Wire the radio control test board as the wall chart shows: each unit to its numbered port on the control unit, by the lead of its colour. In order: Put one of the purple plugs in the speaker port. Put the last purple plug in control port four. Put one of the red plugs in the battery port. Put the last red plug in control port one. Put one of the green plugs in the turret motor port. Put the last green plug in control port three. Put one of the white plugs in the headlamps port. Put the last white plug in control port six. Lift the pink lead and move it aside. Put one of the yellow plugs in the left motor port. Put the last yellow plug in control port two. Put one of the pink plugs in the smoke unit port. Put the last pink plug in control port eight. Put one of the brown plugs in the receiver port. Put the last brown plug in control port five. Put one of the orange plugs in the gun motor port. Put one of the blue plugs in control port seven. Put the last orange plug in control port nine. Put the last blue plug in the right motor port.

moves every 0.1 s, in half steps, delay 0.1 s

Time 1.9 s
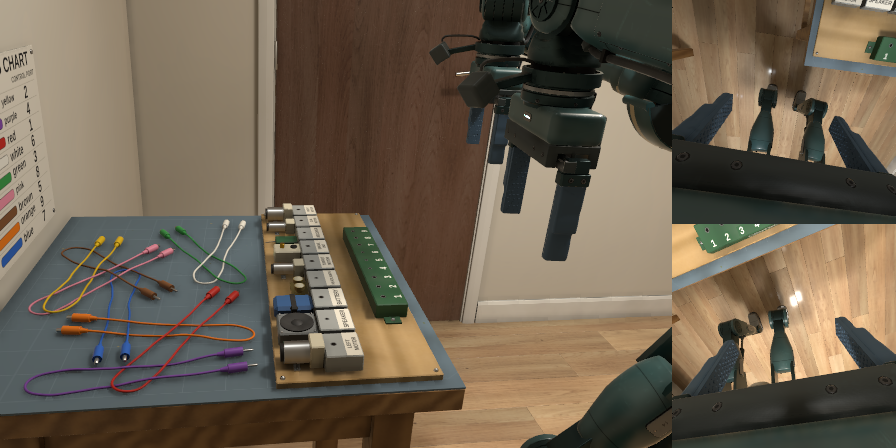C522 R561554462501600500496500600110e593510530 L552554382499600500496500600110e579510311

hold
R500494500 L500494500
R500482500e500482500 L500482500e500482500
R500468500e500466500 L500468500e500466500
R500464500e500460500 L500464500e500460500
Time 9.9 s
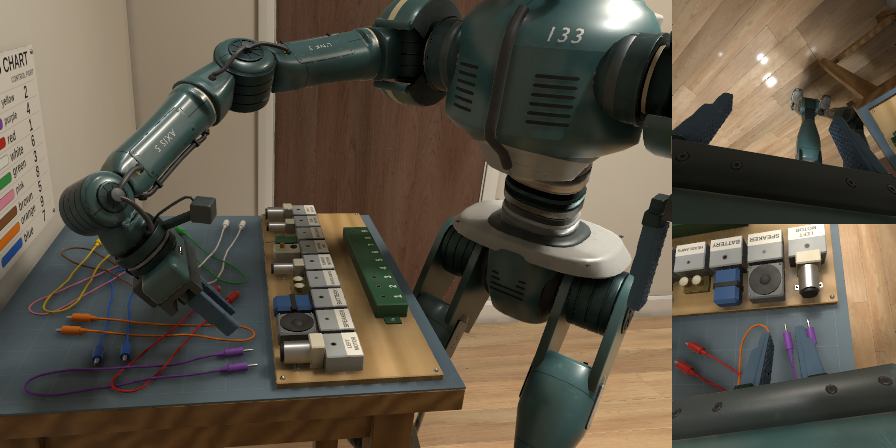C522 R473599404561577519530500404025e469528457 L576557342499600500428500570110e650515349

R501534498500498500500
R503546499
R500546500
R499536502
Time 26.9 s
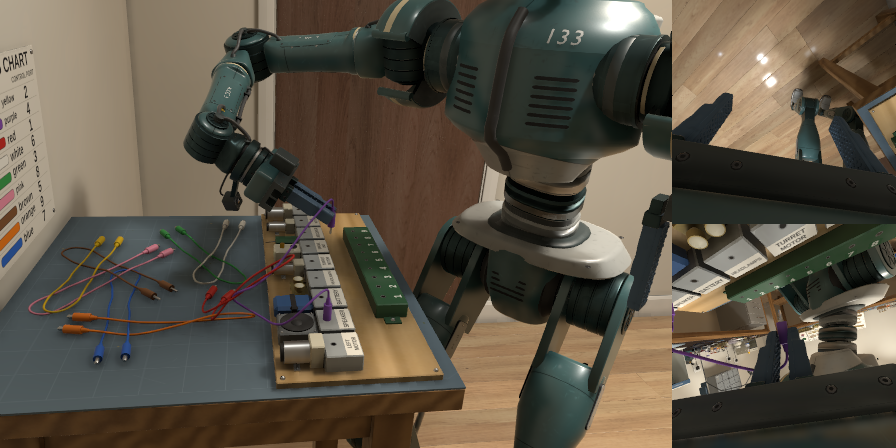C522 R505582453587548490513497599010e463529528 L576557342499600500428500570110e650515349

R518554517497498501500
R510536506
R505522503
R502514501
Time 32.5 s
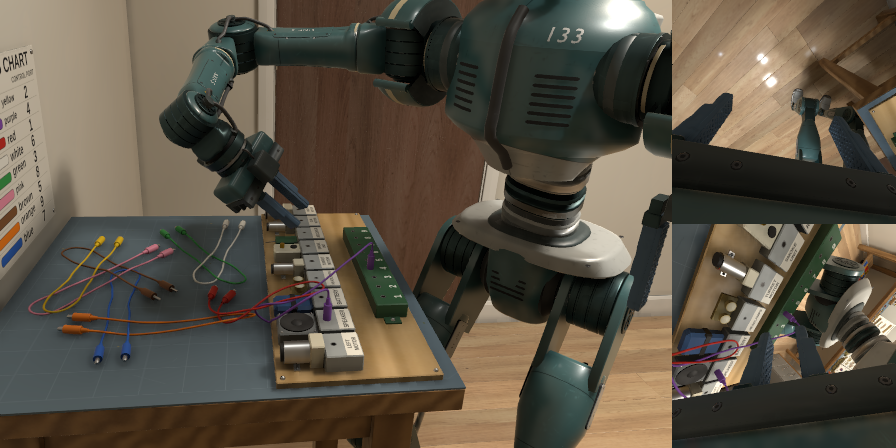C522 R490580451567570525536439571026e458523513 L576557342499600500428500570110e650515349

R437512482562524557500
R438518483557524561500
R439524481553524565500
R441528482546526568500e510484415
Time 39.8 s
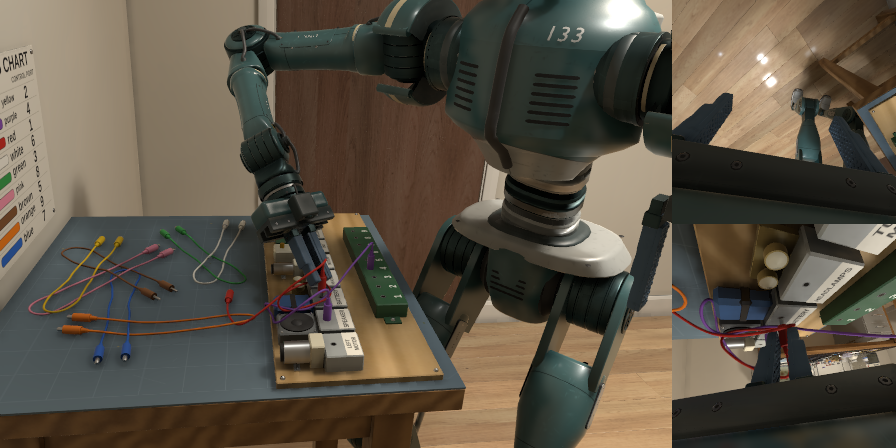C522 R501597430544570444578501562010e463528529 L576557342499600500428500570110e650515349

R501502498
R500504500
R500512500
R499516502
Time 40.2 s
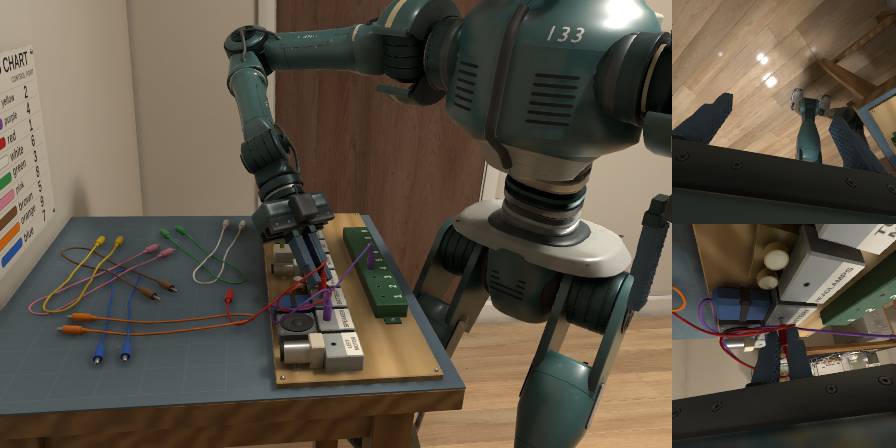C522 R501597430544570444578501562010e463528529 L576557342499600500428500570110e650515349

R499522502
R499524502
R499522502
hold
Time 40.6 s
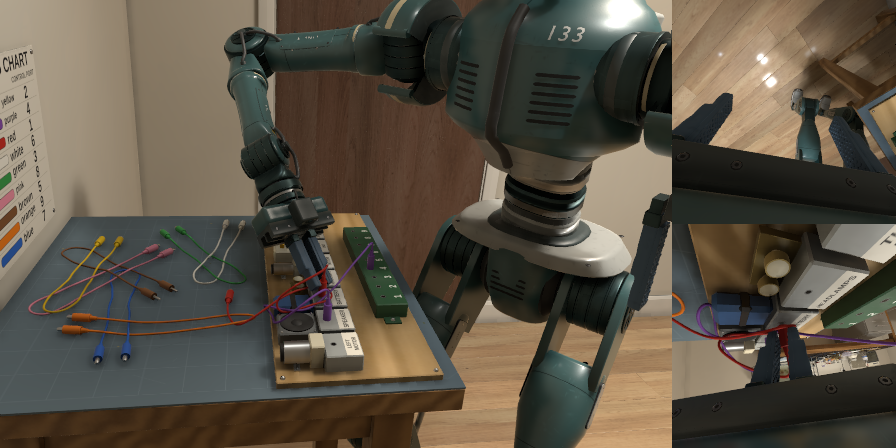C522 R502599430544569443578501562010e463529529 L576557342499600500428500570110e650515349

R499506502
R499502502
hold
hold
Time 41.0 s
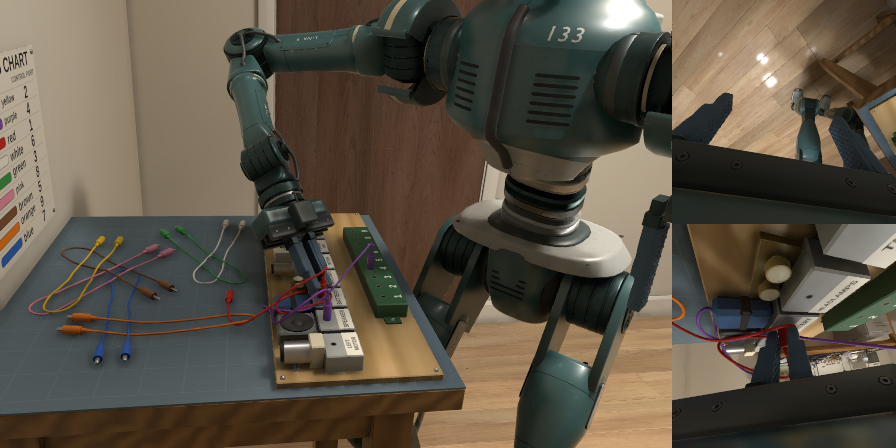C522 R501600430544569443578501562010e463529528 L576558342499600500428500570110e650515349

R499500502502500501510
R499500502502500501507
hold
hold
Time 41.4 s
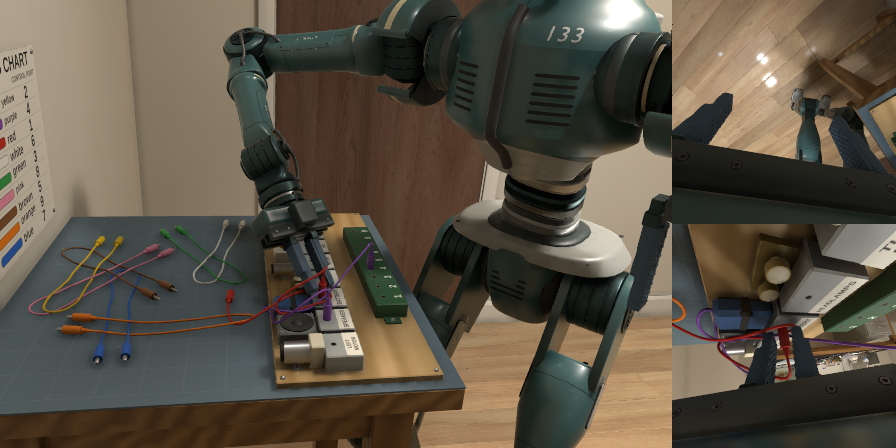C522 R501600430544570444578500562017e463529528 L576557342499600500428500570110e650515349

hold
R495494504
R491486511
R484474521
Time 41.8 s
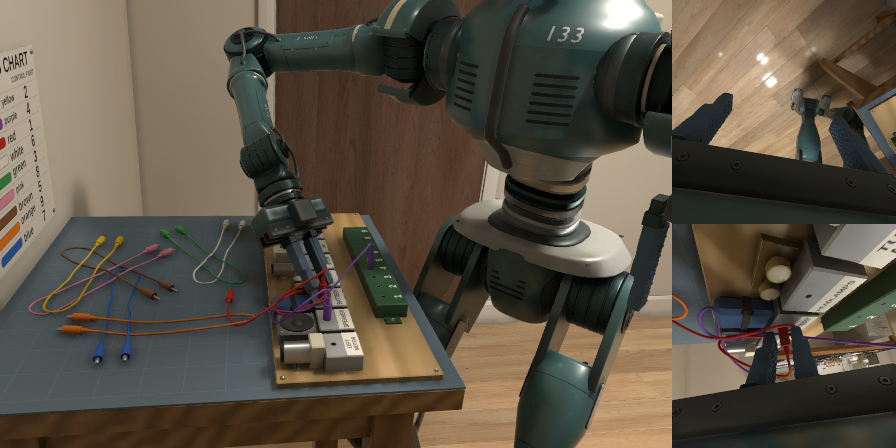C522 R501599431544570444578501562017e463529529 L576557342499600500428500570110e650515349

R480462527
R474438524508500498500
R470420520521502500509
R461430515546506504500e485468478
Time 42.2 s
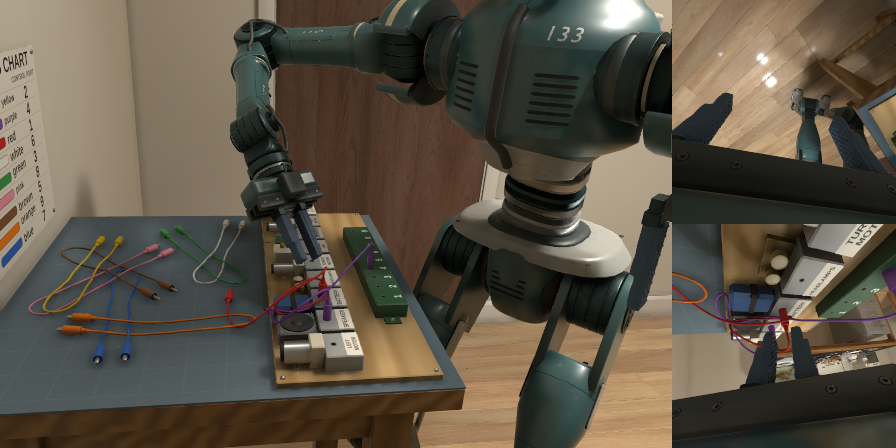C522 R496589436544572447579498562017e466525536 L576557342499600500428500570110e650515349

R454454512570510506500e465464429 Le502498501
R447476508582516510500e455460393
R446494506585518517500
R449510505584520523500
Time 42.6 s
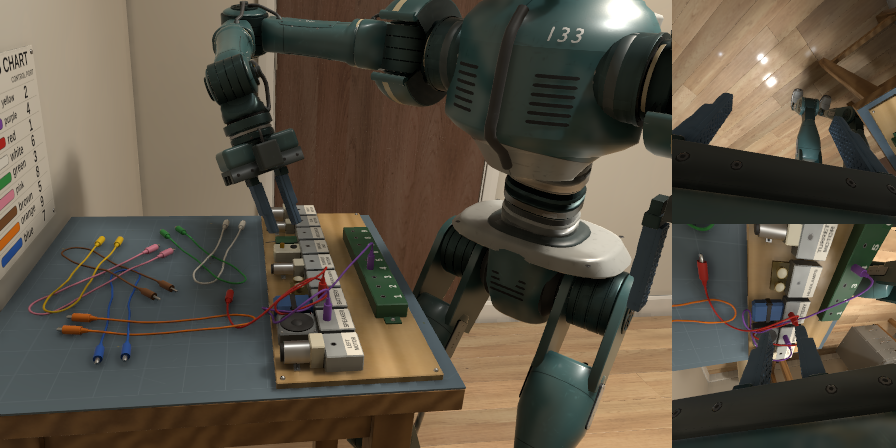C522 R486580438536592484584475548026e461518525 L576558342499600500428500570110e650515349

R449520505582520529500
R450530503578520536500
R451536501575518541500e509490353
R453548501572516544500e522504354
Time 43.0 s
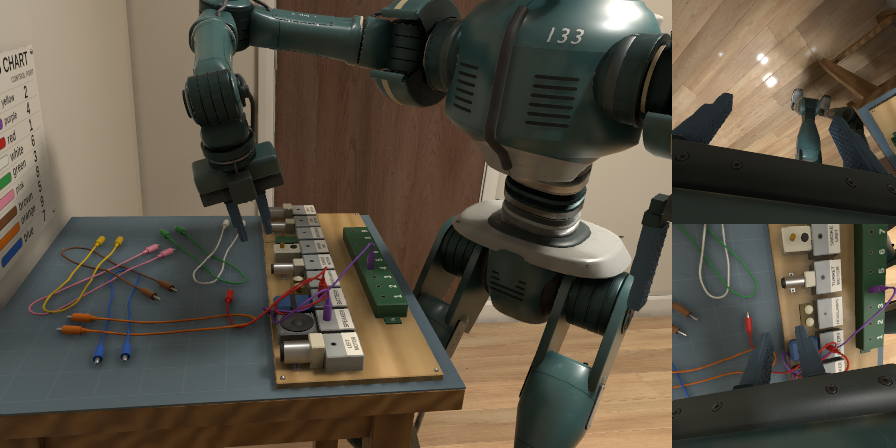C522 R475584439517592536595475519026e457513496 L576557342499600499428500570110e650515349

R458554501565514544500e531524366
R469554501544508535500e529536401
R481550501526504522500e522540439
R490536501512502511500
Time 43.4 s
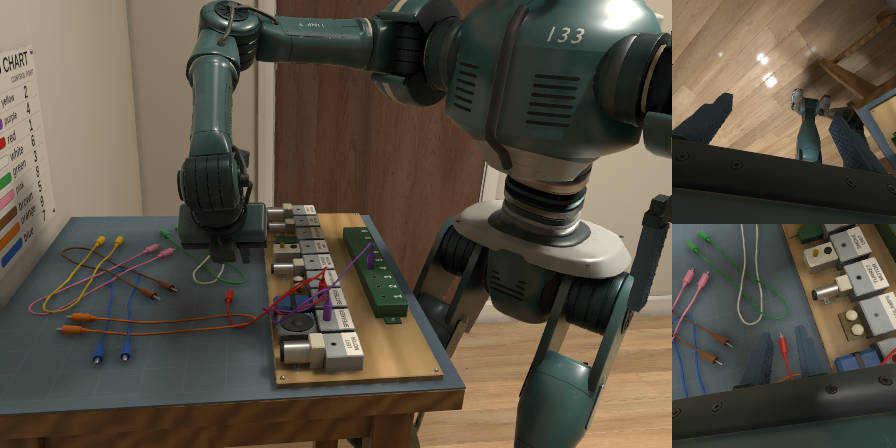C522 R467595440499573568600497505026e462516470 L576557342499600500428500570110e650515349

R496522500504500505500
R498510499
hold
hold
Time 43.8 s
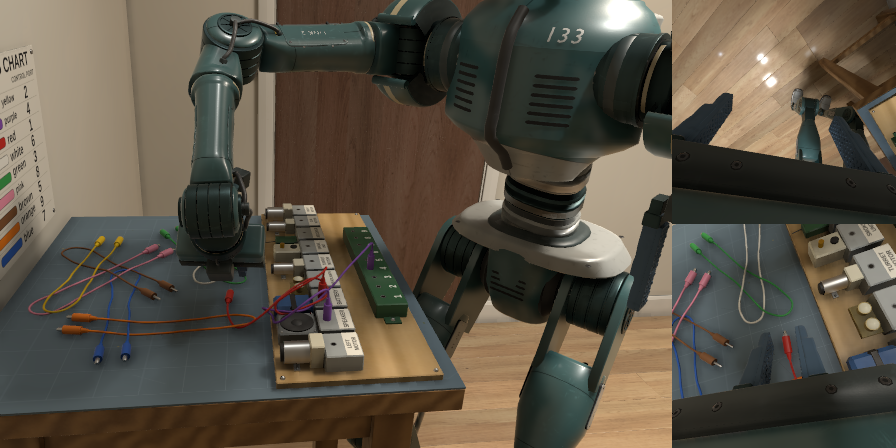C522 R467599440497570571600500505026e463521466 L576557342499600500428500570110e650515349

R500500500
R500502500500500500495
R498516499
R497532498
R496542500
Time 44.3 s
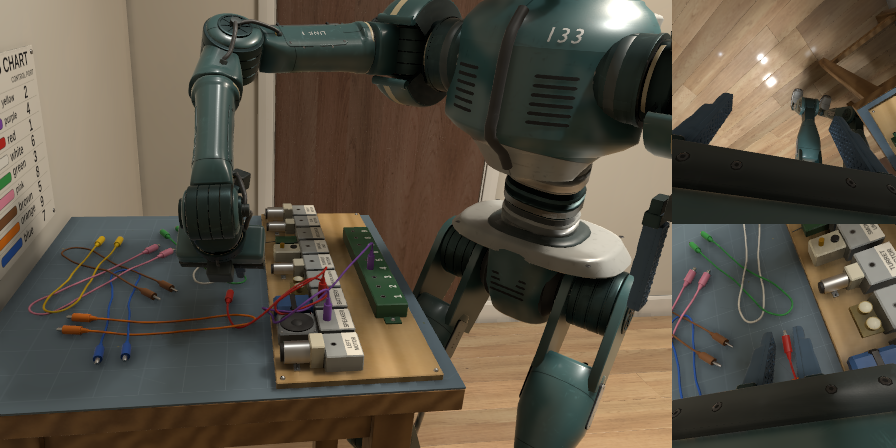C522 R467600440497570571600500505021e464521465 L576557342499600500428500570110e650515349

R497544501
R500536500
R500522500
hold
